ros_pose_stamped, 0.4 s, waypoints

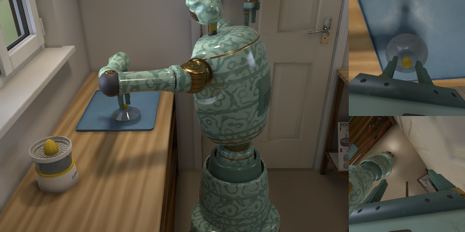R 114 -502 1104, 0 0 -100, 0 -100 0, 110. L 471 212 881, 0 -1 -100, 12 -99 1, 48. Base. Camera -457 1405 1651, 43 -76 -49, -88 -47 -5
right_pose: {position: {x: 0.1140, y: -0.5023, z: 1.1040}, orientation: {x: -1.000, y: 0.000, z: 0.001, w: 0.000}}
right_gripper: {position: 0.1100}
left_pose: {position: {x: 0.4710, y: 0.2121, z: 0.8811}, orientation: {x: 0.998, y: 0.059, z: -0.002, w: 0.003}}
left_gripper: {position: 0.0482}
base: {forward: 0.0000, left: 0.0000, turn_left: 0.000}

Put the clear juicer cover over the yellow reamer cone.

right_pose: {position: {x: 0.1138, y: -0.5024, z: 1.1040}, orientation: {x: -1.000, y: 0.000, z: 0.000, w: 0.000}}
left_pose: {position: {x: 0.4714, y: 0.2120, z: 0.8713}, orientation: {x: 0.998, y: 0.059, z: -0.001, w: 0.003}}
base: {forward: 0.0000, left: 0.0001, turn_left: 0.000}
